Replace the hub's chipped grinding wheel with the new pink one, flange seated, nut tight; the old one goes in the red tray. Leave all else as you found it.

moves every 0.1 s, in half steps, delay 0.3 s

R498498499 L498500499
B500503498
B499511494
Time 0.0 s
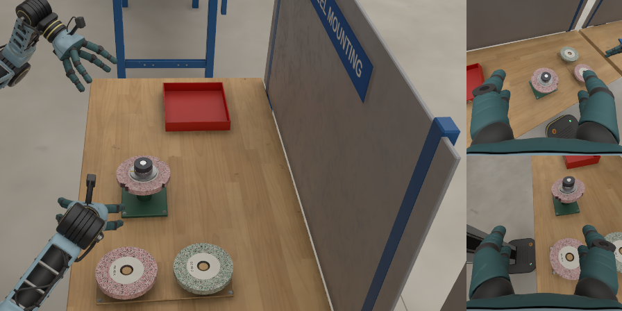C541 R440743467488564576599512505111t519434631i519566631m481566631r481434631e398749382 L428714565574557466467488407112t519566631i519434631m481434631r481566631e352745612

R497500501 B498522487
B497533481
B497542475
L495500509 B496550471
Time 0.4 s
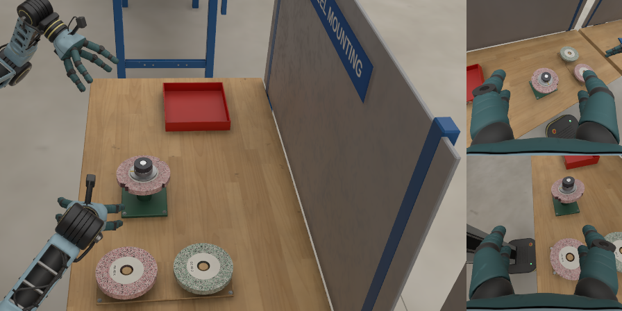C541 R439743468490563577599512503111t519434631i519566631m481566631r481434631e396749385 L429714566574558465465488407112t519566631i519434631m481434631r481566631e354745616

B496556468
B496560465
B496562463
B496562463
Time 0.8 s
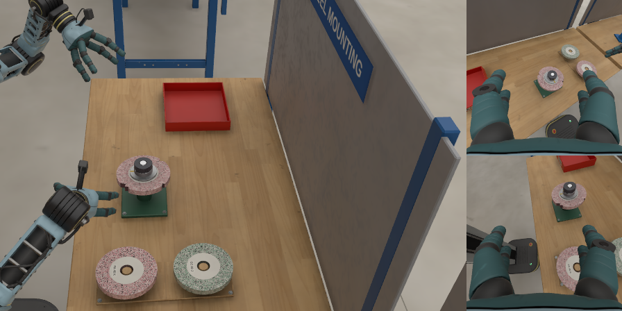C541 R433743482496564577599512495111t519434631i519566631m481566631r481434631e383749401 L431714580571557458457488411112t519566631i519434631m481434631r481566631e361745635

B496560465
B496556467
B497550471
B497543475
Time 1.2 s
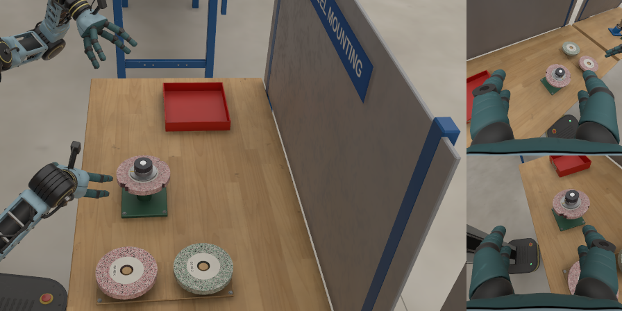C541 R427743498505564577598512483111t519434631i519566631m481566631r481434631e369749422 L437714595565557451447487416112t519566631i519434631m481434631r481566631e373744657

B497534480
B498524485
B499514492
hold
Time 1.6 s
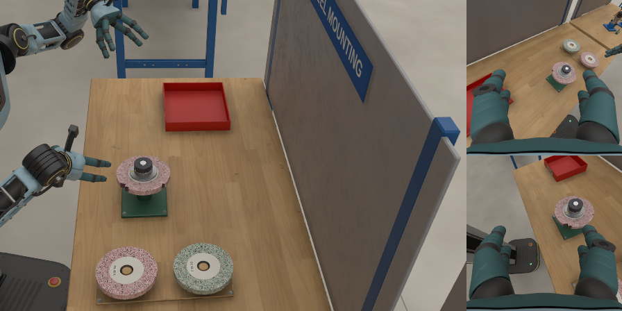C541 R425743509511564576596512476111t519434631i519566631m481566631r481434631e360749439 L442715606561557446441487420112t519566631i519434631m481434631r481566631e382744673

hold
hold
hold
hold
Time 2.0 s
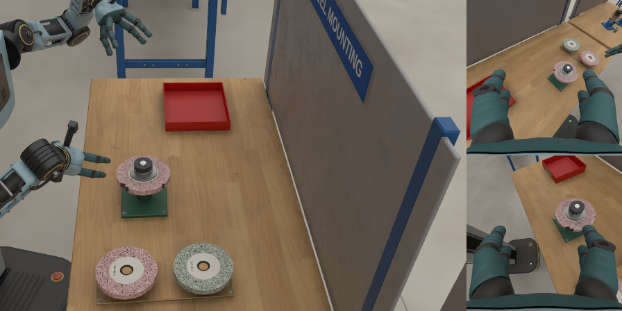C541 R424743511512564576596512475111t519434631i519566631m481566631r481434631e359749442 L443714607561557445440488421112t519566631i519434631m481434631r481566631e384744675

R504508498498506492500t500504500i500496500m500496500r500504500 L502512492508514498500t500495500i500505500m500505500r500495500
R514522492496512484500t500505500i500495500m500495500r500505500 L506526474518530496500t500488500i500512500m500512500r500488500
R526540482494520472500t500505500 L512548446532556492500t500488500i500512500m500512500r500488500
R536554476492526462500t500504500i500496500m500496500r500504500 L516564424544576490500t500489500i500511500m500511500r500489500e536458494
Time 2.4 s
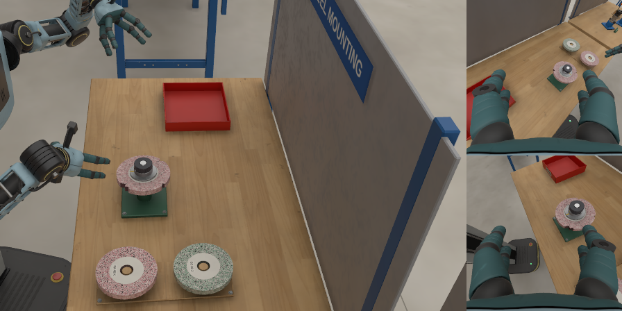C541 R424744511513564576596511474111t519435631i519565631m481565631r481435631e358750442 L443715607560558444438489422112t519565631i519435631m481435631r481565631e384744675

R542562472488530454500t500504500i500496500m500496500r500504500 L522576410552590486500t500489500i500511500m500511500r500489500e578478460
R542564470486530450500t500506501i500491502m500491502r500509502 L526576400556596484500t500489500i500511500m500511500r500489500e616502420
R540562470482528446500t500501500i500498500m500498500r500502500 L528574388556596484500t500489500i500511500m500511500r500489500e630512388
R538556468480526444500t500506501i500490502m500490502r500510502 L528570380556592484500t500489500i500511500m500511500r500489500
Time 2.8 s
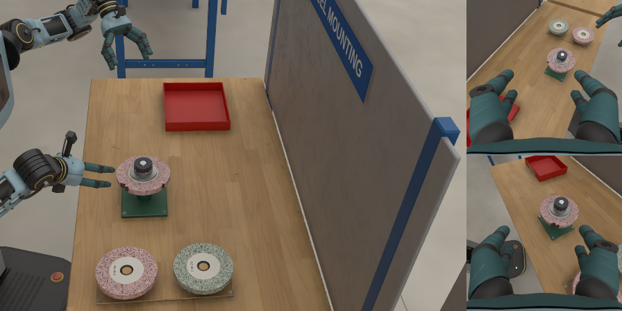C541 R431752507537562569591490460101t519442631i519559631m481559631r481441631e348751439 L445726595538570439412508454085t519550631i519449631m481449631r481551631e391739674

R530546466472520438500t500498499i500503499m500503499r500497499 L528566376556588486500t500496500i500510500m500510500r500490500e608474368
R520536466462514430500t500504501i500495501m500495501r500505501 L526566376556584488500t500495500i500504500m500504500r500496500e590446372
R510524468446502422500t500497499i500505498m500505498r500495498 L526566376556580490500i500504500m500504500r500496500e574428370
R504512474434490418500 L526566380554576490500t500494499i500507499m500507499r500493499e560420358
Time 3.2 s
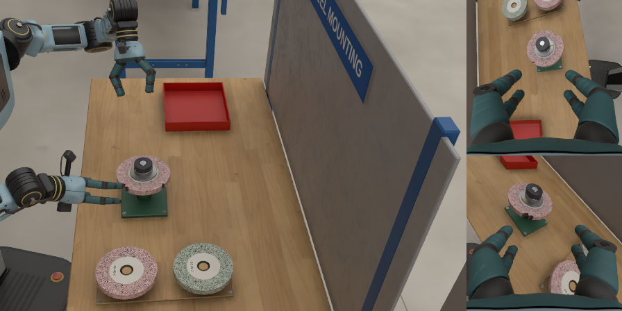C541 R440763501567552553574456450090t519446632i519553633m481553633r481448633e336752438 L451740575512587452404522515060t519537631i519461631m481461631r481539631e413739653

R498504480422478420500 L528562388552570492500t500499500i500503500m500503500r500497500e542424350
R496496488416472424500 L526556400548562492500r500499500e522432352
R494494490412466430500 L520542424536546492500e508454376
R496494490410462434500 L512528448524532494500i500499500m500499500e498470412
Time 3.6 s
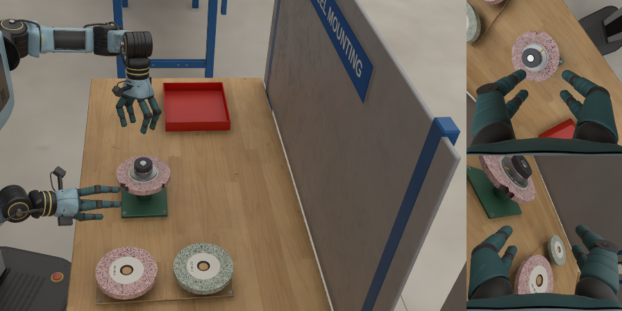C541 R442766495586531541542412478097t519443631i519557631m481557631r481443631e326751438 L456752554499598481424511564050t519533631i519467631m481467631r481533631e424726628

R498496486408460440500 L504514474e498486450
R500496480406460442500 Le498494482
R502496468404462446500 L500500502500502498500
R504496460402462448500
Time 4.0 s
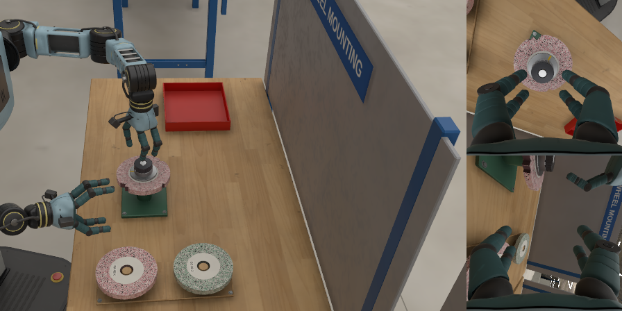C541 R442765493586518547499407537098t519443631i519557631m481557631r481443631e326741435 L459759543499600500441500581052t519534631i519466631m481466631r481534631e425720610

R504496452402462450500 L498498502
R502498448402460454500
R500500446400460456500
R500502446398458458500
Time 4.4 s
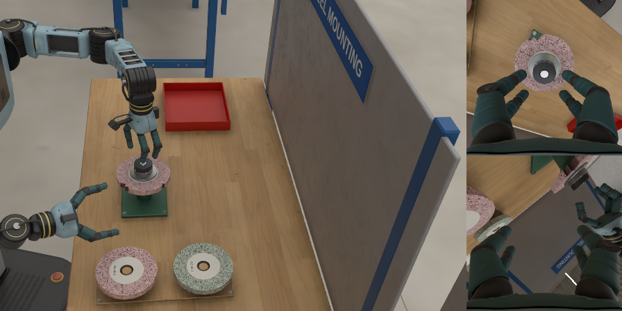C541 R443764487580521556459451577098t519443631i519557631m481557631r481443631e329730432 L459759543500600500442500581052t519534631i519466631m481466631r481534631e425719610

R498504450398454462500
R496508454400448466500
R494512458400446472500
R494516462400442478500
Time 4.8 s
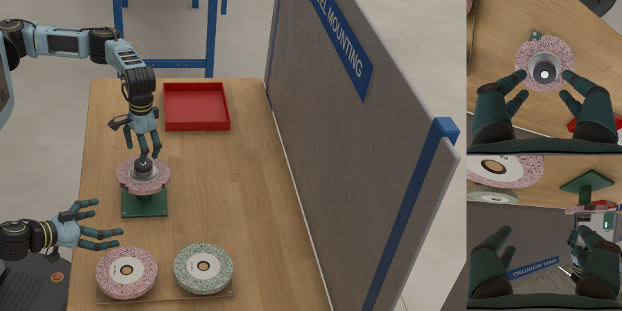C541 R443765477572537559433515573098t519443631i519557631m481557631r481443631e330727432 L459759543500600500442500581052t519534631i519466631m481466631r481534631e425719610

R494518466402442484500
R492520470404442490500
R492516474408446496500
R492510478412448502500
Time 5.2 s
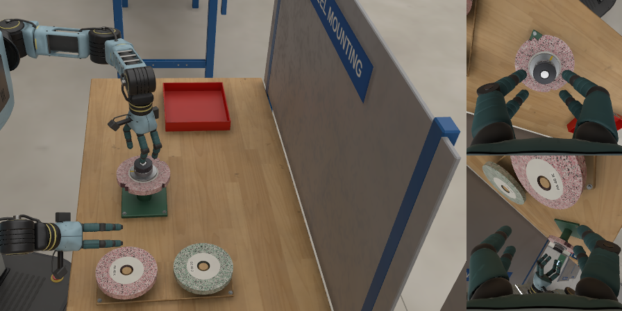C541 R442768469559562552421557521098t519443631i519557631m481557631r481443631e333730432 L459759543500600500442500581052t519534631i519466631m481466631r481534631e425719610

R492502480416454506500
R492494480420458508500
R492490482422462510500
R490486484424462510500
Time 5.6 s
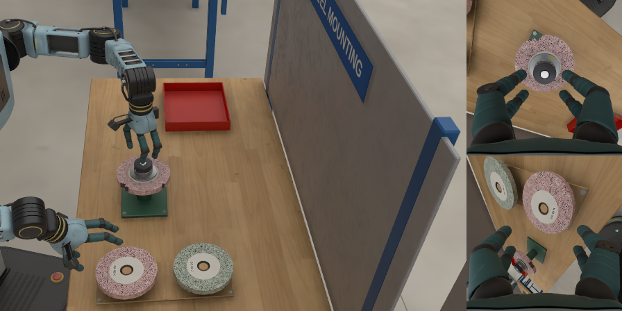C541 R441771464546584528424553463098t519443631i519557631m481558631r481443631e341735433 L459759543500600500442500581052t519534631i519466631m481466631r481534631e425719610

R492486486430466510500
R492486488438472510500
R494488492452478508500
R494492496464484506500
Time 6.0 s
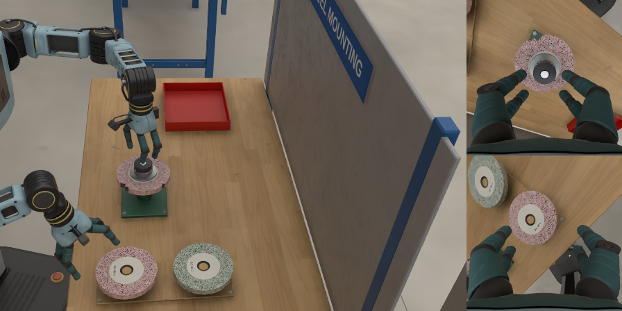C541 R439770459537593495435523427098t519443631i519558631m481558631r481443631e349736434 L459759543500600500442500581052t519534631i519466631m481466631r481534631e425719610

hold
R496498502
R498498502498500500500
hold
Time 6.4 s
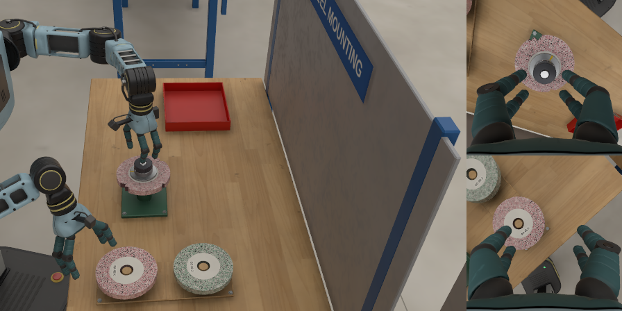C541 R438768457535591477443501418098t519443631i519557631m481558631r481443631e353737436 L459759543500600500442500581052t519534631i519466631m481466631r481534631e425719610

hold
R498498504
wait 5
R496498504 L496498504
hold
hold
hold
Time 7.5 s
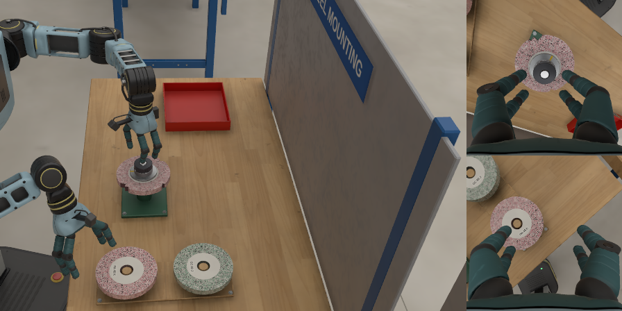C541 R438768457535590476443500418098t519443631i519557631m481558631r481443631e353737436 L459759543500600500442500581052t519534631i519466631m481466631r481534631e425719610

L498520506t500499500i500501500m500501500r500499500
L498540506t500496499i500507499m500507499r500493499
L498554508t500499500i500501500m500501500r500499500
L498556506t500499500
L498546504i500498500m500498500
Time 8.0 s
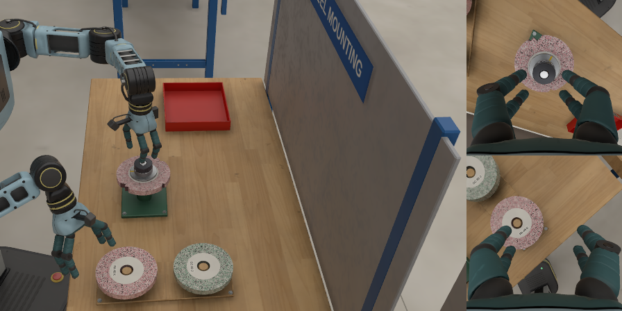C541 R438768457535590476443500418098t519443631i519557631m481558631r481443631e353737436 L459761543500600500442500581052t519534631i519466631m481466631r481533631e425721611

L498534502
L498516502
hold
hold
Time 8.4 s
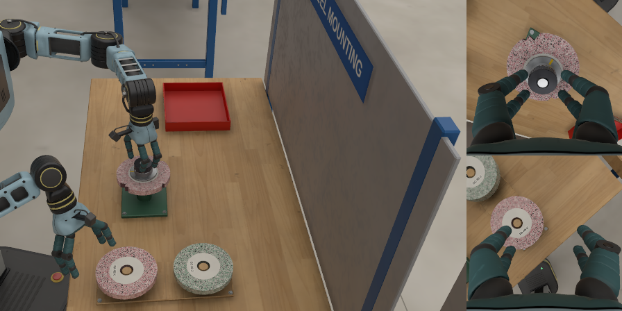C541 R438768457535590476443500418098t519443631i519557631m481558631r481443631e353737436 L459770544500600500442500581049t519532631i519467631m481467631r481532631e425725612

hold
Lt500495500i500505500m500505500r500495500
L498500502500498500500
L498500502500496500500t500495500i500505500m500505500r500495500
L498500502500492500500t500495500i500505500m500505500r500495500
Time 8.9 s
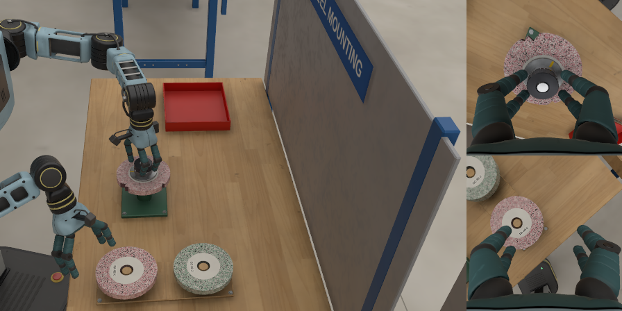C541 R438768457535590476443500418098t519443631i519557631m481558631r481443631e353737436 L459771544500600500442500581047t519531631i519468631m481468631r481532631e425725612

L498498502500484500500t500495500i500505500m500505500r500494500
L498498502500466500500t500495500i500502500m500501500r500494500
L498498504500430498500t500495500i500499500m500499500r500494500
L498498504500394498500t500496499i500507498m500507498r500493498
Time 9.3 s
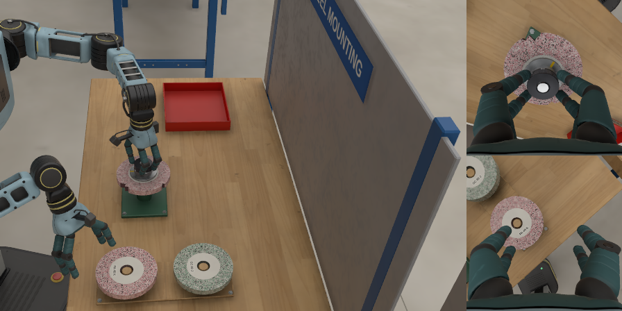C541 R438768457535590476443500418098t519443631i519557631m481558631r481443631e353737436 L459772543500600500438500578035t519525631i519473631m481473631r481525631e425725612

L498498504498370500500t500488495i500522493m500522493r500481493
L500498502498362500500t500481492i500532488m500532488r500474488
L500498504498360500500i500529488m500529489r500476489
L498498504500358500500t500481492i500532486m500530487r500472486e498514496
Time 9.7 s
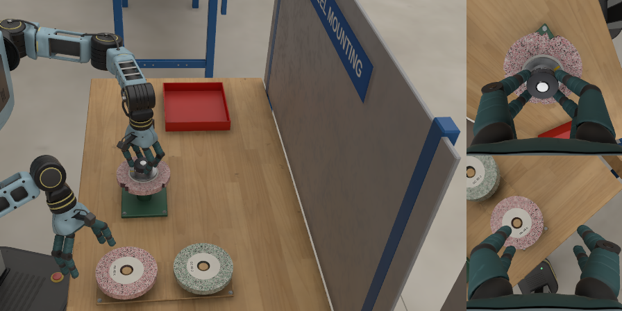C541 R438768457535590476443500418098t519443631i519557631m481558631r481443631e353737436 L459771543500600500406500533031t519522631i519475631m481474631r481520631e425726612

R498496504 L498498504500358500500t499479491i500534484m500532485r500468484
L498498504500358500500t499478491i500536483m500534484r500467483
L498498506500360500500i500535483
L498498506498360500500m500533484
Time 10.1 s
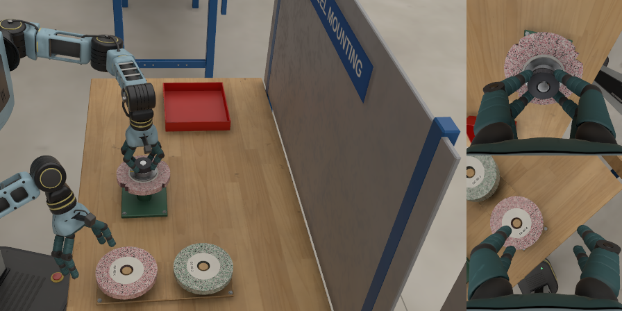C541 R438768457535590476443500418098t519443631i519557631m481558631r481443631e353737436 L459771543500600500414500449028t520521630i519476631m481477630r481521631e425728612

L498498506498360500500
L498498506500358500500
L498498506500360500500
L496498506500360500500
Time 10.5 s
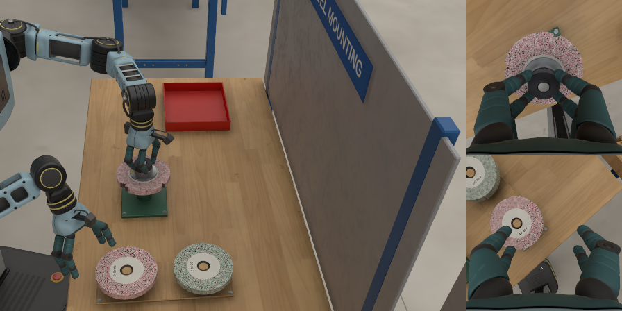C541 R438768457535591476443500418098t519443631i519557631m481558631r481443631e353736436 L459771543500600499484499401028t520521630i519477631m481477630r481521631e425729612

L496498506500360500500
L496498508500360500500
L496498506500360500500
L496498506500360500500
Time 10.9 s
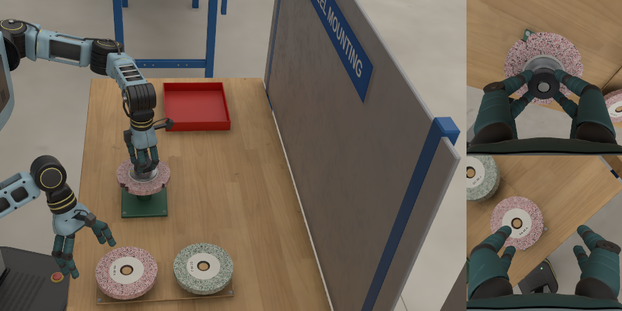C541 R438768457535591476443500418098t519443631i519557631m481558631r481443631e353736436 L459771543500600500565500424028t520521630i519477631m481477630r481521631e425730611

L496498506500360500500
L494498506500360500500
L494498506500360500500e500500498
L494498506500360500500
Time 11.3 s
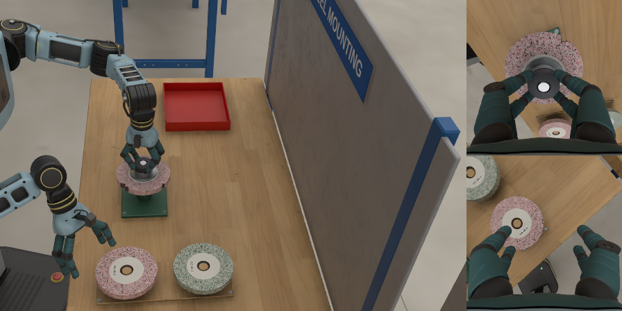C541 R438768457535591476443500418098t519443631i519557631m481558631r481443631e353736436 L459771543500600500600500501028t520521630i519477631m481477630r481521631e425731611

L494498506500360500500
L494498506500360502500
L494498504498360502500
L494498504500368500500
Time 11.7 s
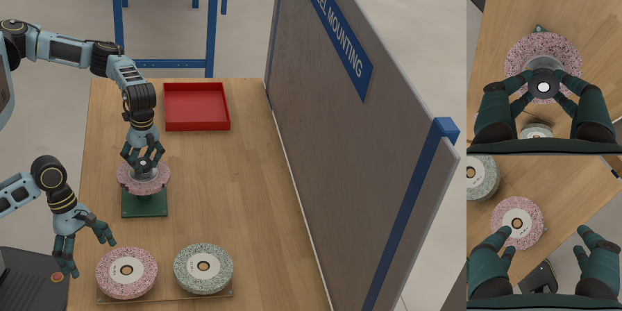C541 R438768457535591476443500418098t519443631i519557631m481558631r481443631e353737436 L459771543501600500563500578028t520521630i519477631m481477630r481521631e424731611

L494498504500408500500i501535483m501533484r501467483
L496498504500454500500i501535483m501533484r501467483
Li501535483m501533484r501467483
Li501535483m501533484r501467483
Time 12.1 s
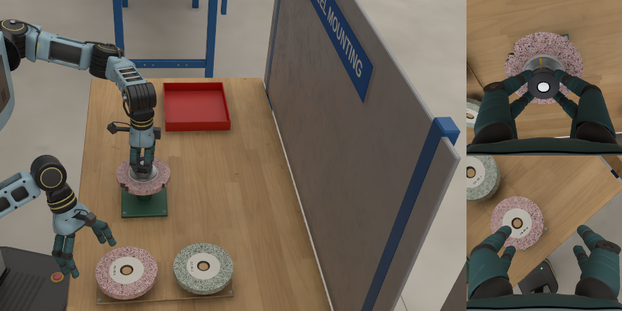C541 R438768457535590476443500418098t519443631i519557631m481558631r481443631e353737436 L459771543500600500490500599028t520521630i519477631m481477630r481521631e424733610

Li501535483m501533484r501467483
Lt499483493i501527488m501526489r501474488
Lt499494498i500510497m500509497r500491497
L496498504500504500500t500501500i500499500m500499500r500501500
L496498502500516500500t500503500i500497500m500497500r500503500
L496498502500534500500t500505500i500496500m500496500r500505500
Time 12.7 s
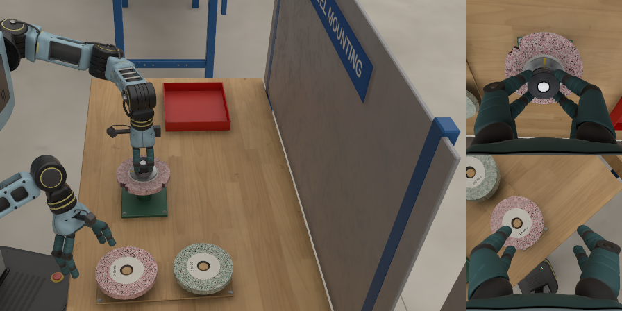C541 R438768457535590476443500418098t519443631i519557631m481558631r481443631e353737436 L459771543500600500483500599029t520521630i519476631m481477630r481521631e424733610

L496498502500572500500t499508500i500494500m500494500r500509500
L496500502500608500500t499509500i500494500m500494500r500509500
L498500504500632500500t499505500i500498500m500496500r500505500
L498498504500638500500t499501500m500499500
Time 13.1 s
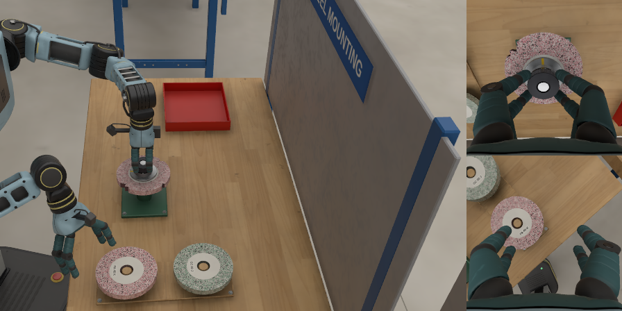C541 R438768457535590476443500418098t519443631i519557631m481558631r481443631e353737436 L459771543500600500504500600039t520526630i519471631m481472631r481526631e424733610

L498498502500640500500t500499500
L498498502500642500500t500499500r500499500
L498500502500642500500t500500501
L498498502500642498500
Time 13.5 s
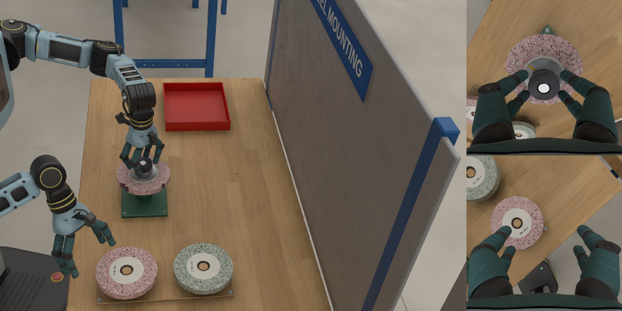C541 R438768457535590476443500418098t519443631i519557631m481558631r481443631e353737436 L459771543500600500577500564046t519531630i519469631m481468631r481531631e425731611

L498498504500642498500
L498498504500642498500
L498498502500642500500
L498500502500642500500
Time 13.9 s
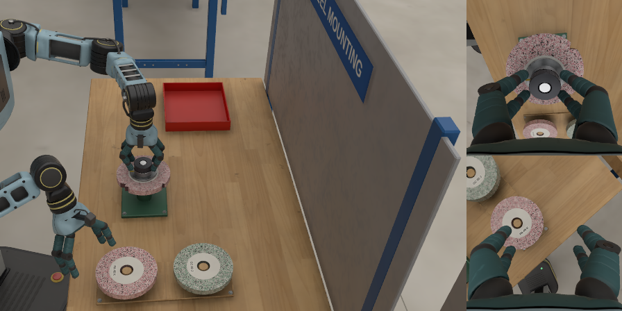C541 R438768457535590476443500418098t519443631i519557631m481558631r481443631e353737436 L459771543500600500598500481046t519531631i519469631m481469631r481531631e425729611

L498498502500642500500
L498498502500640500500
L498498504500640498500
L498500502500642498500
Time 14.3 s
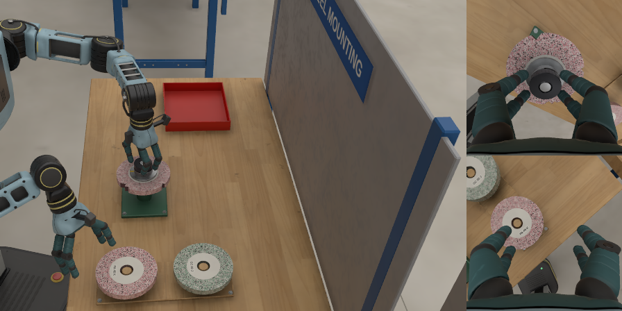C541 R438768457535590476443500418098t519443631i519557631m481558631r481443631e353737436 L459771543500600500547500412046t519531631i519469631m481469631r481531631e425727612

L498498502500642500500
L498498502500642500500
L498500504500642500500
L498500504500642500500
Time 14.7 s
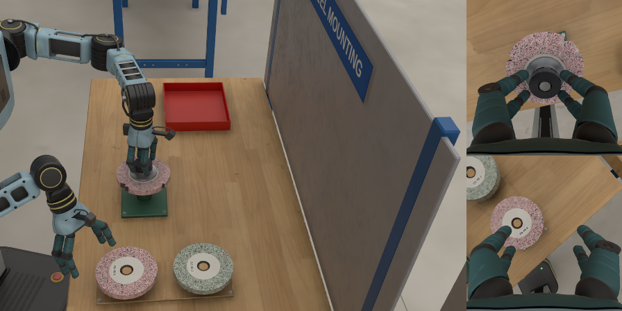C541 R438768457535590476443500418098t519443631i519557631m481558631r481443631e353737436 L459771543500600500462500408046t519531631i519469631m481469631r481530631e425726612

L498498504500642500500
L498498502500642500500
L498498502500642500500
L498500502500640500500
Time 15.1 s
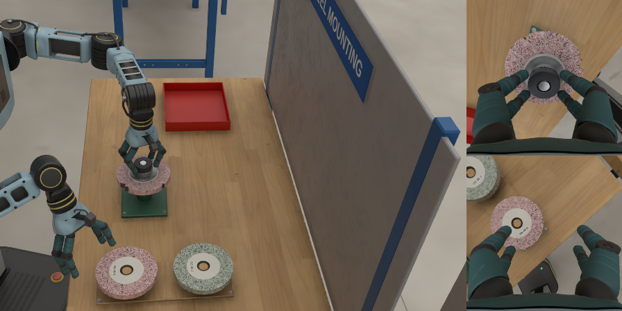C541 R438768457535590476443500418098t519443631i519557631m481558631r481443631e353737436 L459771544500600500404500471046t519531631i519469631m481469631r481530631e425725612

L498500502500640500500
L498498504500634500500
L498498504500594500500
hold
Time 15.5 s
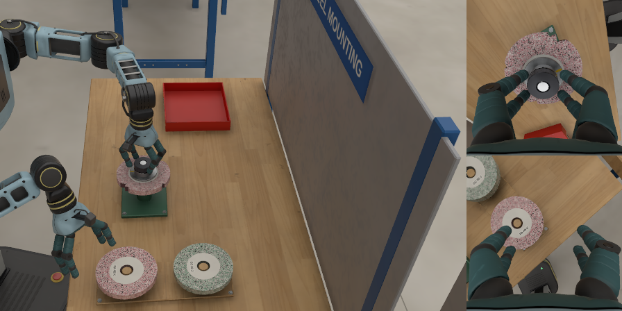C541 R438768457535590476443500418098t519443631i519557631m481558631r481443631e353737436 L459771543500600500417500555046t519531631i519469631m481469631r481530631e425724612

hold
hold
hold
Lt500495500i500505500m500504500r500495500
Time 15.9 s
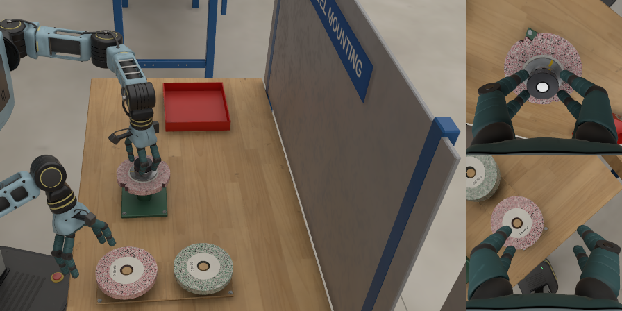C541 R438768457535590476443500418098t519443631i519557631m481558631r481443631e353737436 L459771544500600500446500584046t519531631i519469631m481469631r481530631e425724612

L500498500500496500500
L500498500500486500500t500495499m500504500
L498500502500468500500t500495500i500505500m500504500r500495500
L498500502500430500500t500495500m500504500r500495500
Re504502502 L498500504500392500500t500501500i500499500m500501500e500510498
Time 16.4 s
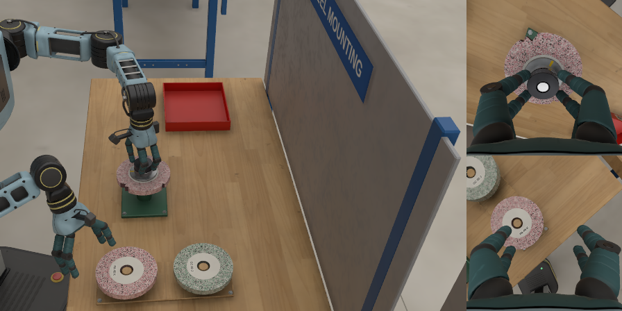C541 R438768457535590476443500418098t519443631i519557631m481558631r481443631e353737436 L459771543500600500443500582037t519526631i519473631m481472631r481527631e425724612

L498498504498368500500t500498499i500505499m500505499r500496499
L498498504498360500500t500492497i500514496m500513496r500487496
L498498504500358500500t500486495i500522492m500522493r500479492
L498498504500358500500t500486496i500523492m500521493r500478492
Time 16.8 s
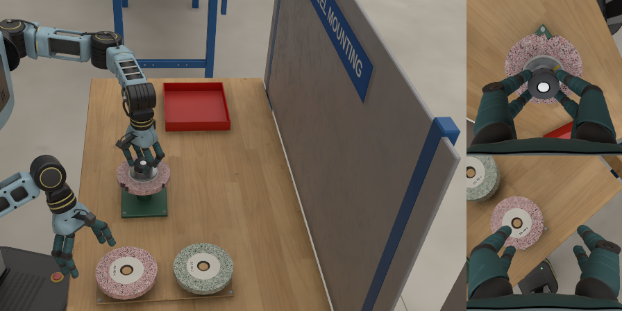C541 R438768457535590476443500418098t519443631i519557631m481558631r481443631e353737436 L459771543500600500408500539035t519525631i519474631m481473631r481524631e425725612

L498498504500358500500r500478492
L498498504500358500500
L498498504500358500500
L498498504500358500500
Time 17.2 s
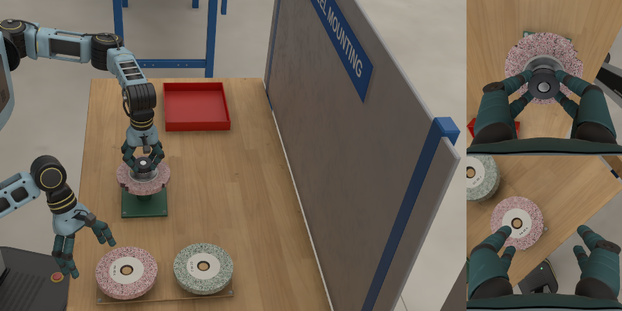C541 R438768457535591476443500418098t519443631i519557631m481558631r481443631e353737436 L459771543500600500411500454030t519522630i519476630m481477630r481522630e425726612

L498498504500358498500
L496498504500358500500
L496498504500358500500e498514496
L496498504500358500500
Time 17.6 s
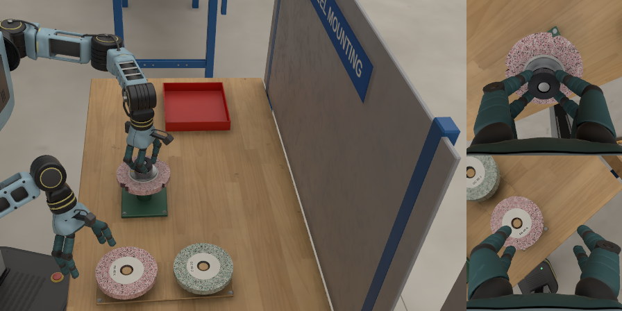C541 R438768457535590476443500418098t519443631i519557631m481558631r481443631e353737436 L459771543500600500480500402030t519522630i519477630m481477630r481522630e425726612

L496498504500360500500
L496498504500360500500
L496498504500358500500
L496498504500358500500
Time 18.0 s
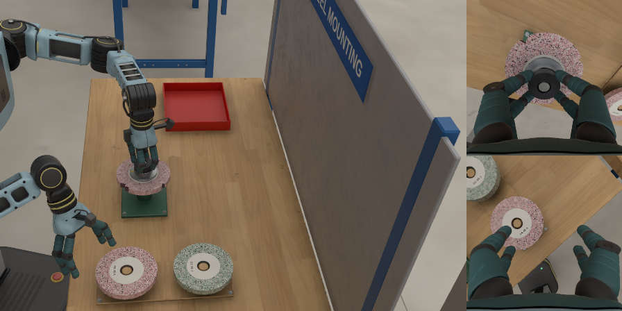C541 R438768457535591476443500418098t519443631i519557631m481558631r481443631e353737436 L459771543500600500563500422029t519522630i519477630m481477630r481523631e425728611

L496498504500358500500
L496498504500358500500
L496498504500358500500
L496498504498358500500
